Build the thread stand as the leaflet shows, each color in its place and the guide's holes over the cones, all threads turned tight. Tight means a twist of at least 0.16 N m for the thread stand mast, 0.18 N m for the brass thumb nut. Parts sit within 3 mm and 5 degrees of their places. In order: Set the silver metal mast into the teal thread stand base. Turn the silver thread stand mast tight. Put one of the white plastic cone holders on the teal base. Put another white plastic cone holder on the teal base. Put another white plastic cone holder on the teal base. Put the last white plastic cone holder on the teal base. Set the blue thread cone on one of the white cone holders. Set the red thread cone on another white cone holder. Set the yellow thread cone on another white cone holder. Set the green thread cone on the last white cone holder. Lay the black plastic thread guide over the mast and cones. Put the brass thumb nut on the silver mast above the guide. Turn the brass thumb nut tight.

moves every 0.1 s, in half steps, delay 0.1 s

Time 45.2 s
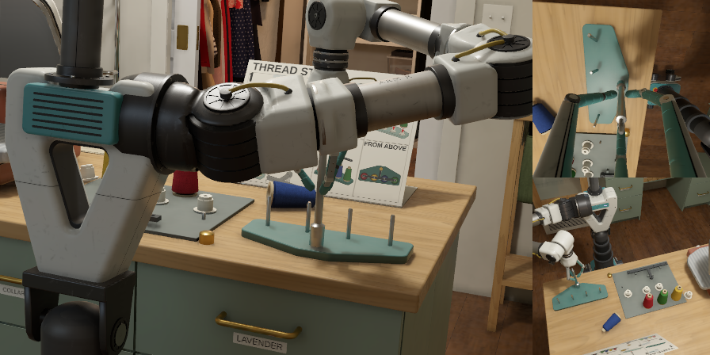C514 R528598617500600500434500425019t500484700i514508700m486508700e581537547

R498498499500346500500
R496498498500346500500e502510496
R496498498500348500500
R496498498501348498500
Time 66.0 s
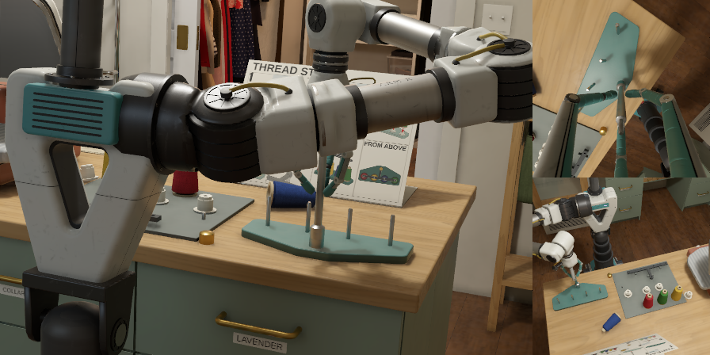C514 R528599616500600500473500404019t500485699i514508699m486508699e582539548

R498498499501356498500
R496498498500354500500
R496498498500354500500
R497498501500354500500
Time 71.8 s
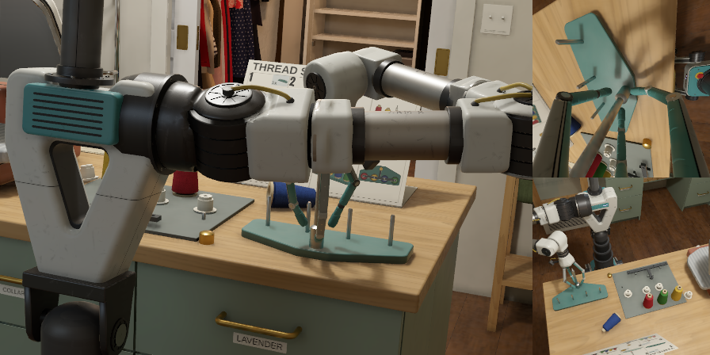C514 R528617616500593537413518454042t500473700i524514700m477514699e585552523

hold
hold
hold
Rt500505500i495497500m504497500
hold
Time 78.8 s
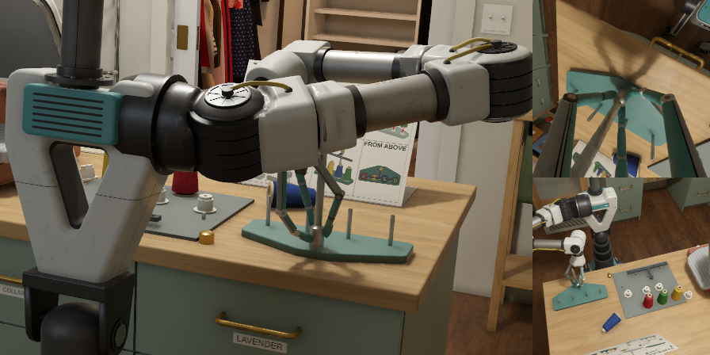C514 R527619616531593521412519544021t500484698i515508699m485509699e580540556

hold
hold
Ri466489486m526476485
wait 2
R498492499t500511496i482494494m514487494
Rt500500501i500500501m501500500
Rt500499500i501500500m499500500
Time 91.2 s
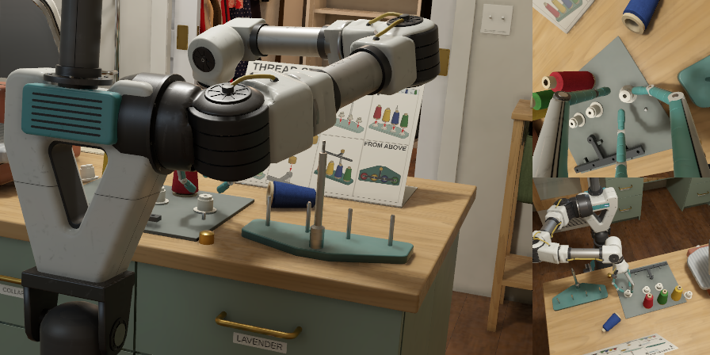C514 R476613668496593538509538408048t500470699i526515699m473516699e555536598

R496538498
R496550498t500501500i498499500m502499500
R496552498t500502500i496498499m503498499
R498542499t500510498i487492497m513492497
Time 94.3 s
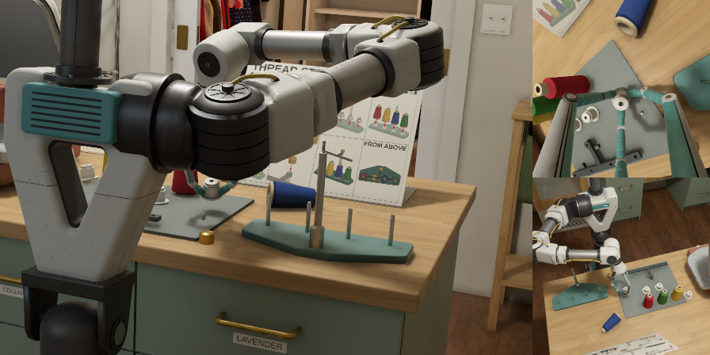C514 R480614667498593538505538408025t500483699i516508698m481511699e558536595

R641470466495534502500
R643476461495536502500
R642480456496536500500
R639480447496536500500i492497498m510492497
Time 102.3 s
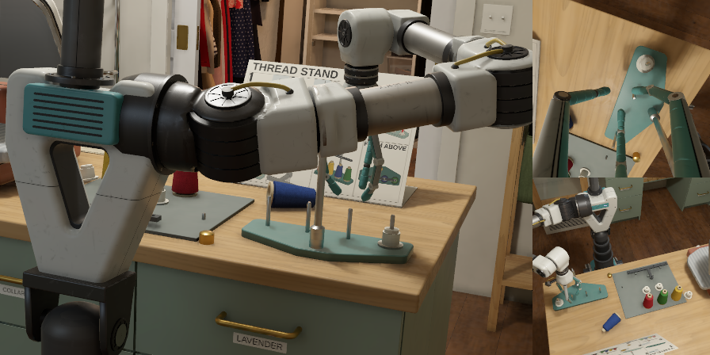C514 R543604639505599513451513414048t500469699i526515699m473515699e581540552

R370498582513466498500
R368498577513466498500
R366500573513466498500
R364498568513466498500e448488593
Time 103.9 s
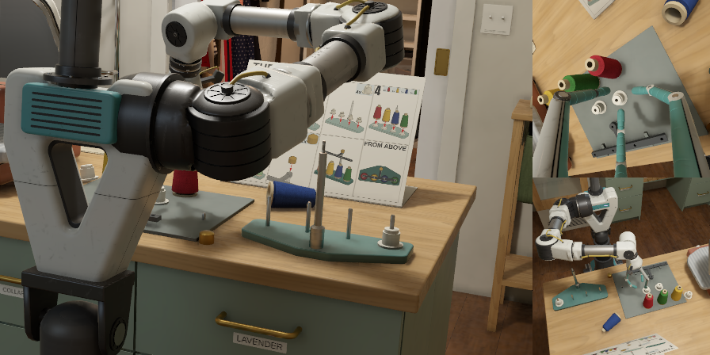C514 R458605677492593535518536409048t500469699i526515699m473515699e541532608

R472540506e489516512
Re500514504
R495510497502498501500
hold
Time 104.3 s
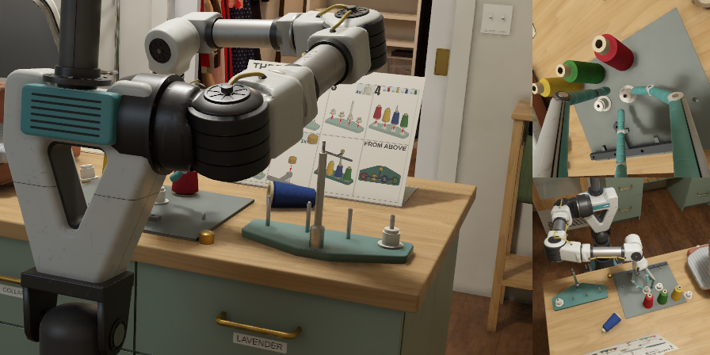C514 R451612679491593537523538410048t500469699i526515699m473515699e536535612

hold
hold
hold
R498508499
R498518499
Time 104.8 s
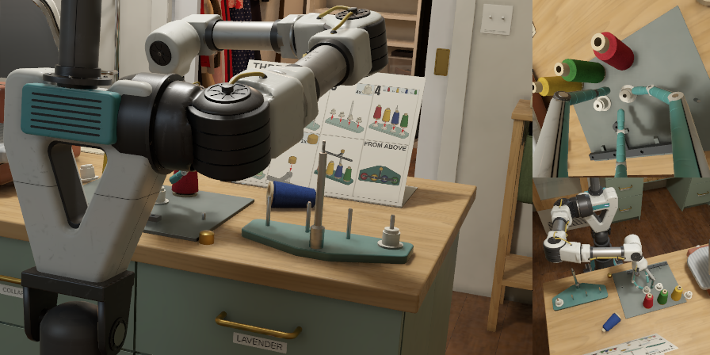C514 R451613679490592537524538411048t500469699i526515699m473515699e537535612

R498538499
R497552501500502500500t500502500i498499500m502499500
R496552500i497498500m503499500
R496542498t500507498i492495498m508496498
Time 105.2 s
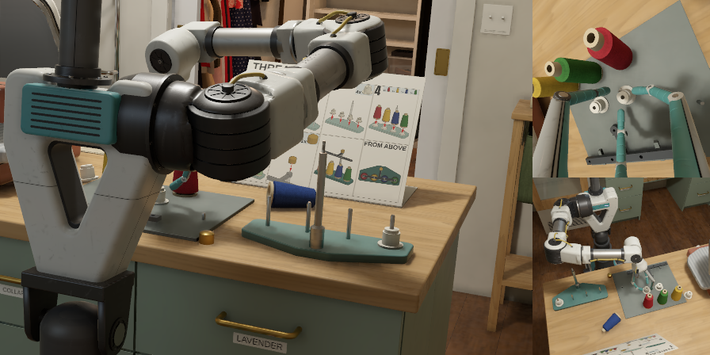C514 R451617679490592537524538411047t500470699i526515699m474515699e537538613

R496526498t500500501i500500501m500501500
Rt500503499i496498499m504498499
Rt500499501i503502501m498501501
R498500499
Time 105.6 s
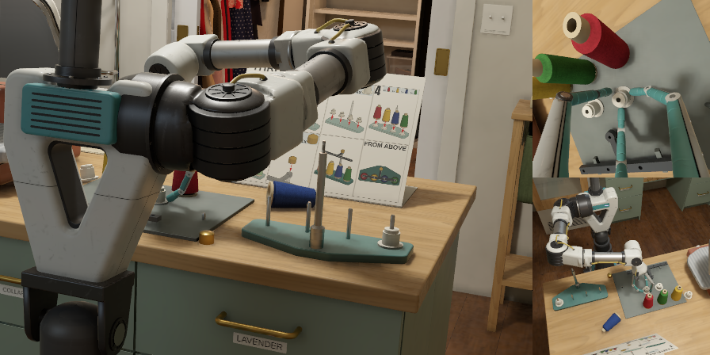C514 R451623679490592537523538410039t500473699i522512699m478513698e536540614

Rm498501501
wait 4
R498498499
hold
hold
R498498499t500505500i496498500m504498500
hold
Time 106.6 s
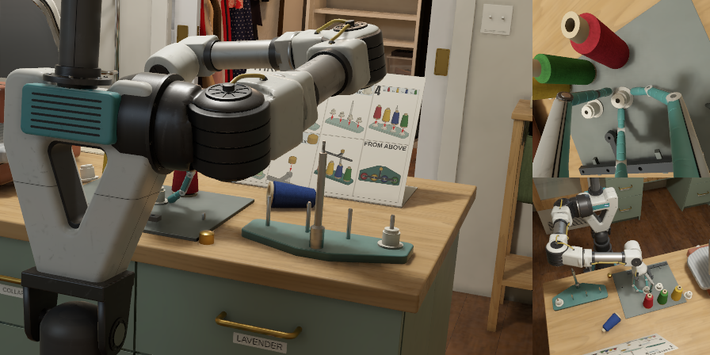C514 R451623679490592537523538411041t500473700i524513699m477514699e536541613

Rt500505500i496498500m504498500
Rt500505500i496498500m499500500
Rt500502499i497498499m502498499
Rt500506498i492495498m508495498
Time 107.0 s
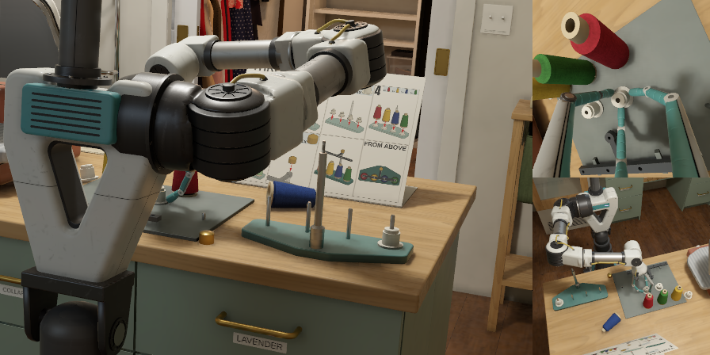C514 R451623679490592537523538410033t500478700i520512700m479512700e536541613

Ri493496497
hold
hold
Rt500504499
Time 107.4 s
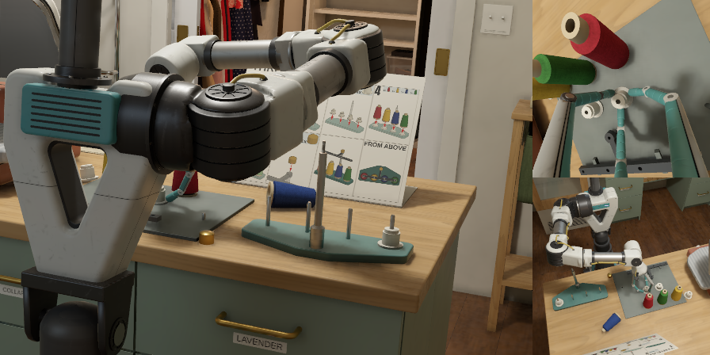C514 R451623679490592537523538410032t500480699i520511699m479512700e536541613

hold
hold
R498488499
R502476496t500505499i492496498m509495497
R516454488500504500500
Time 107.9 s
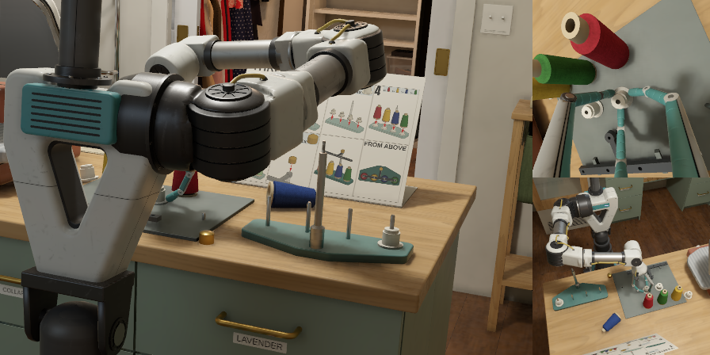C514 R451623679490592537523538410032t500480699i520510699m479511700e536541613

R534440475498510499500t500504499m510496497
R561440458496516500500i491496498
R585448443496522500500m510495497e567466443
R602458432493526501500e581472430
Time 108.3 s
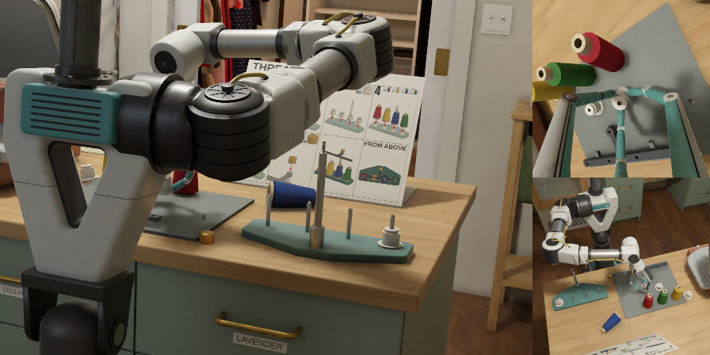C514 R455616676492593537519538409030t500481699i520510699m479511700e540537610

R609462427493528501500e585474421
R612464426493530501500t500504499i495499499m507496498e582484419
R611464428491530500500i495498498e579486415
R609464427491530500500t500505499i494497498m508495498e578488410
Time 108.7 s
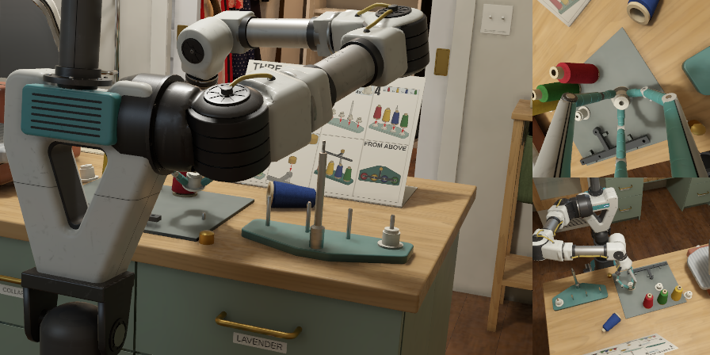C514 R472610666496594535506535407026t500482698i517508699m481510699e553532599

R609466427491530500500i493497498e575494406
R611466428491530500500m509494497e573498401
R608468429491530500500t500505498e570502399
R601476434493528501500t500506498i493496498m510494497e561508403
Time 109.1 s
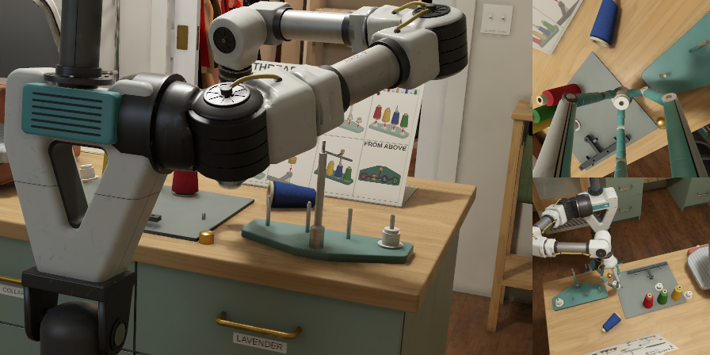C514 R490605654501595532491531406025t500483699i517508699m481510699e564531584

R588490441493524501500i492496498e551512414
R561506458
R534518475496510500500
hold
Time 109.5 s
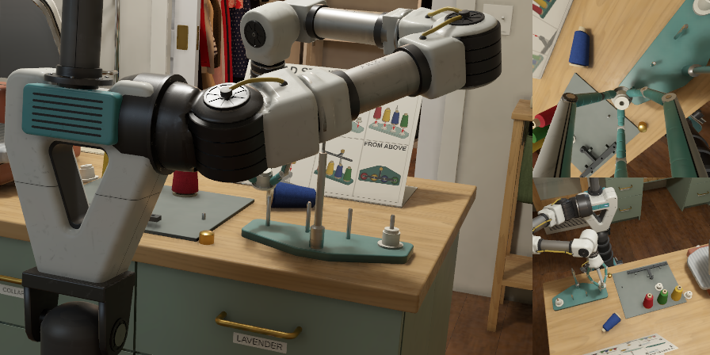C514 R505603645504596528478528407025t500483698i517508699m482510699e573532571

hold
R498502499
hold
hold
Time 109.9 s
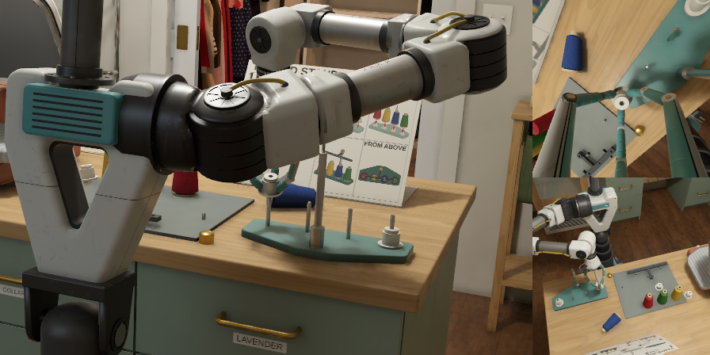C514 R507605643504596527476527407025t500483698i517508699m482510699e573533570

R496490498
R496478498
R497462501493500501500
R498454504486500501500m509493497
R498464508474500502500
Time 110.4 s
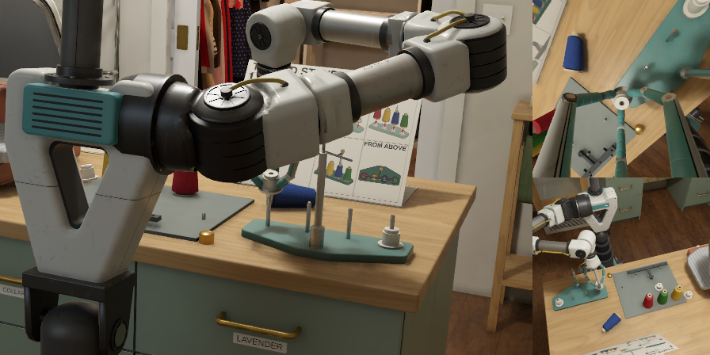C514 R507603643504596526476527407025t500483698i517508699m482510699e573532569

R496484512467500503500
R496508512464500503500
R497524510467500503500
R499532506477500501500
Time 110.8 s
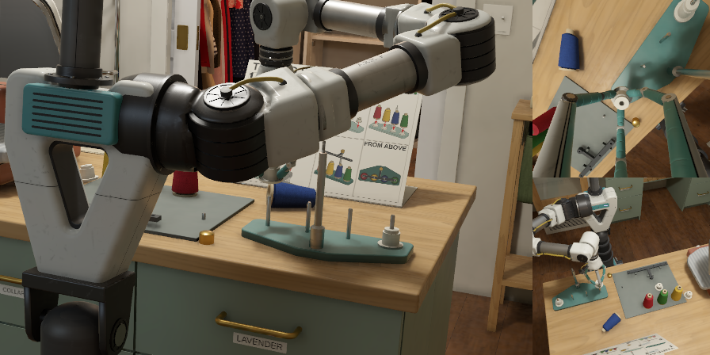C514 R507599644503599511475512404025t500483698i516508699m481510699e570531575

R499530502
R498522499
hold
hold
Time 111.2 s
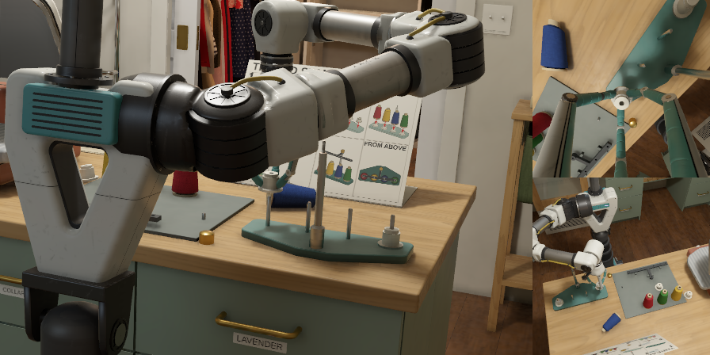C514 R507604644502600501475501403025t500483698i516508699m481510699e568533580

hold
hold
R496504498
R496512498
R496518498
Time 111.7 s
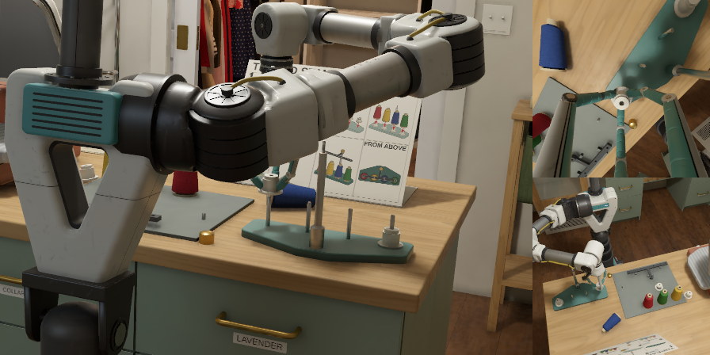C514 R507605644502600501475502403025t500483698i516508699m481510699e568533580

R498524499
R498530499
R498538499e505514498
R498548499
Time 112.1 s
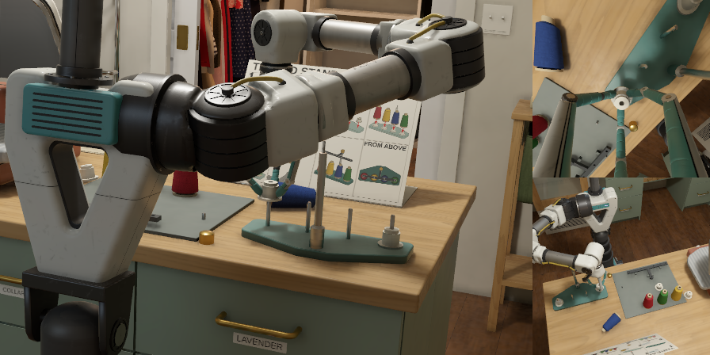C514 R507609644502600501475501403025t500483698i516508699m481510699e568535580

R498558499
R496558498i494495498m510493497
R498550499
R496532498
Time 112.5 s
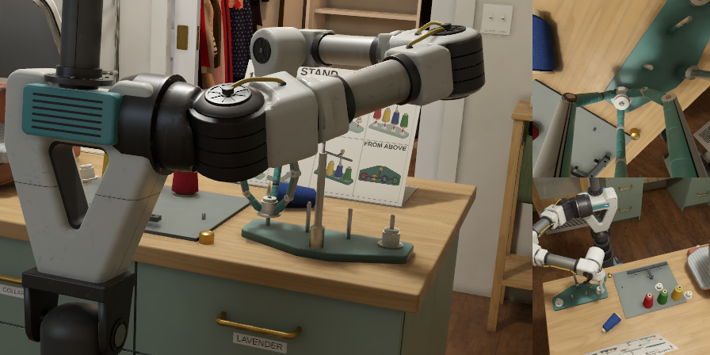C514 R507617644502600501475501403025t500483698i516508699m481510699e569538581

hold
hold
hold
R498498499
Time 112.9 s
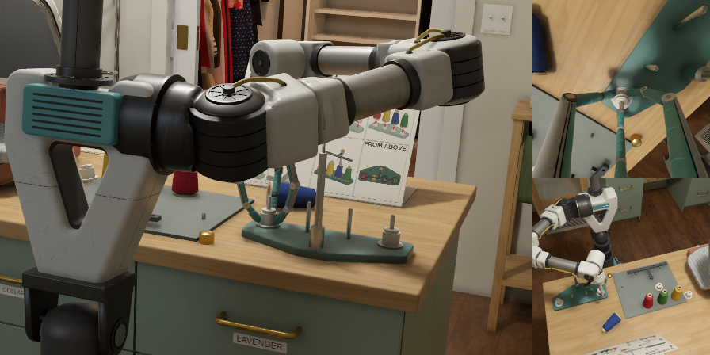C514 R507622644502600501475502403025t500483698i517507699m481510699e569540582

hold
Rt500505499i495498499m507495498
R498496499t500501499i498499499m502498499
Rt500499500i501500500m499500500
Rt500499500i501500500m499501500
Rt500498500i502501500m499501500
Rt500497500i502501500m498501500
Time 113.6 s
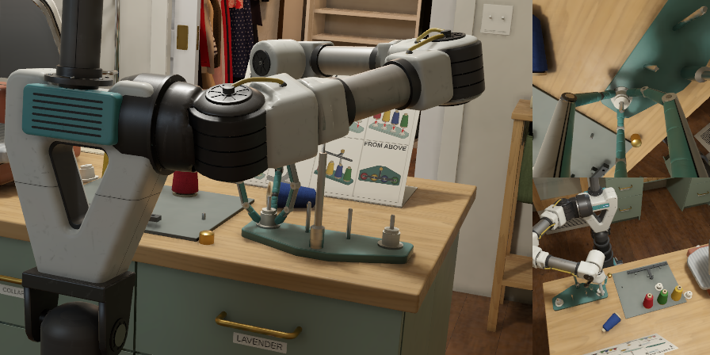C514 R507621644502600501475502403028t500481698i518508699m480511699e569540582

Rt500496500i503502500m497501500
Ri503502500m498501500
Rt500497501i503503500
R496496498t500496501i503503500m499502500
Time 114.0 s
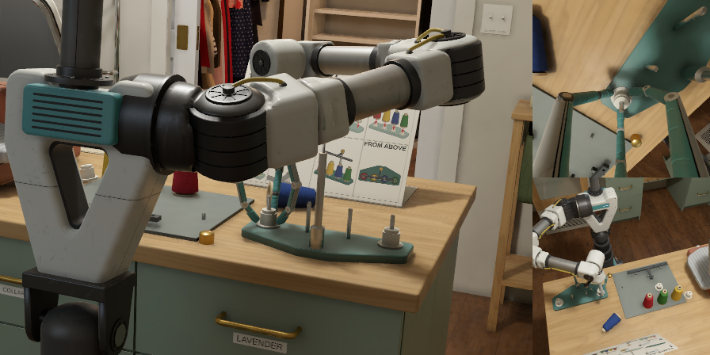C514 R507621644502600501475502403036t500477698i521510699m477512699e569540582

R496486498t500494501i505504501m497503500
R496470498t500495500
R496442500i502502500
R489416503502494501500
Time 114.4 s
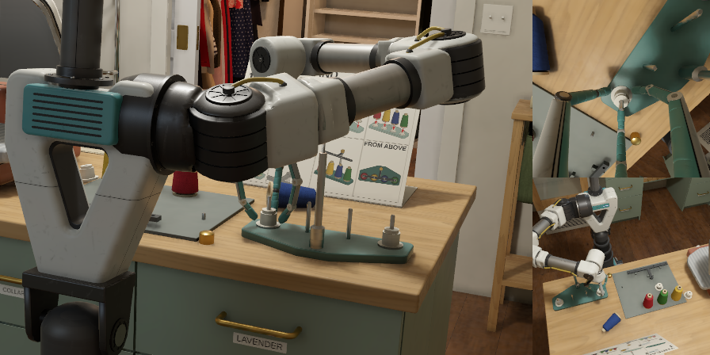C514 R507619644502600501475502403047t500470699i526514700m474515699e569539581

R464406517505480498500e476456515
R434410530509460496500
R400438546514442491500
R381464557516428491500
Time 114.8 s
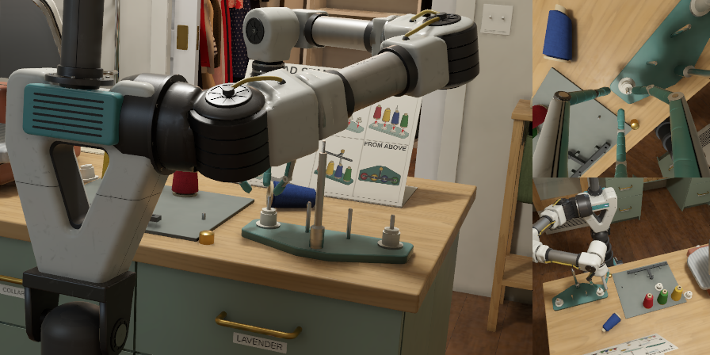C514 R502606647502600505487505401047t500470699i526515699m474515699e566533583

R369486562517422489500
R369494564519420490500e423488577
R367498563519418490500
R369498564521418491500
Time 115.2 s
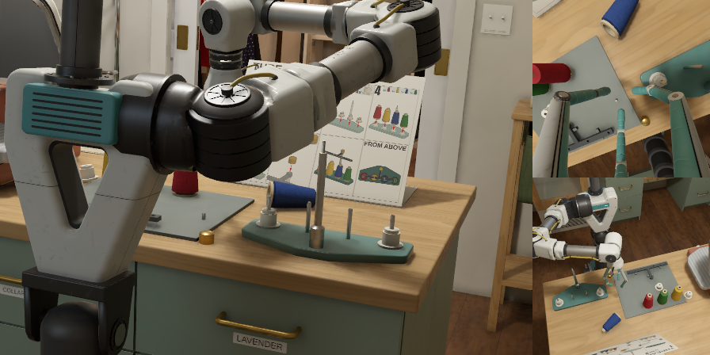C514 R483603658504599514528513405047t500470699i526515699m474515699e554530596

R368498565521418491500
R369500566521418491500
R368498565521418491500
R369500564521418491500
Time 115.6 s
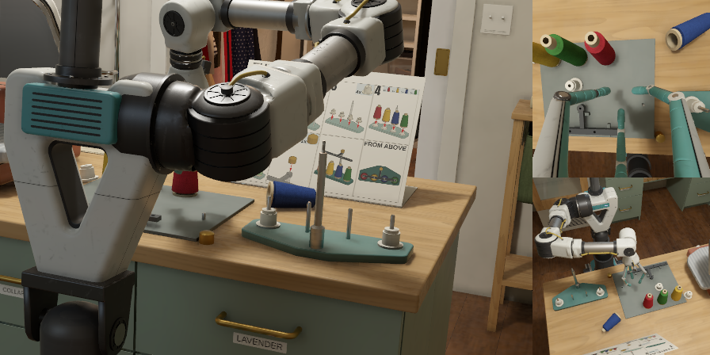C514 R463603669501597526567519428047t500470699i526515699m474515699e541529607

R370500564521418491500
R373504564520420492500e430520542
R387520558517428493500
R407540546514442494500
